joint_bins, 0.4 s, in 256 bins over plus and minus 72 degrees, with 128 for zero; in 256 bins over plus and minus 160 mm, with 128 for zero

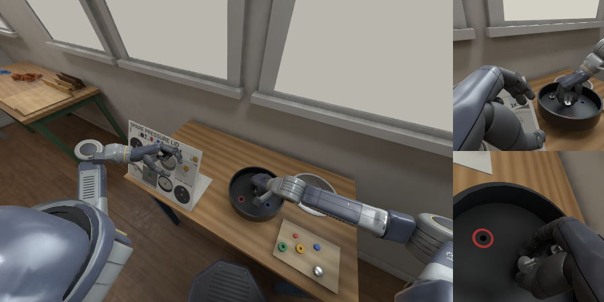R joints 41 65 -111 101 37 -45 40, 449 -39 928, 0 0 -100, 76 65 0, 18, tips 15 30 124, 24 63 126, 5 63 126, -10 43 56, -22 42 51. L joints 86 35 -50 95 103 -100 -25, 378 276 1120, -10 -72 -68, -80 46 -38, 45, tips 15 -17 124, 24 -77 125, 6 -77 125, -10 -40 66, -22 -39 60. Torso joints 697. Base. Camera 111 19 1557, 65 15 -74, 23 -97 0

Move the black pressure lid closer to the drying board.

129 125 126 126 125 131 128 7 129 131 127 128 128 128 128 128 128 128 128 128 128 128 128 128 128 128 128 128 128 128 120 128 128 128 128 128 128 128 128 128 128 128 128 128 128 128 128 128 128 128
